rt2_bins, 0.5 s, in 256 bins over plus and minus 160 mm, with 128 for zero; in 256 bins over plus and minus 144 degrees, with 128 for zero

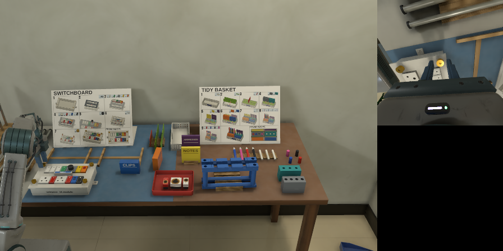R -47 546 75, 0 0 -100, 6 100 0, 32. Base. Camera 727 -670 1064, -6 84 -54, 100 6 -2

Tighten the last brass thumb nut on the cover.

0 129 128 125 128 128 185 181 128 128 128
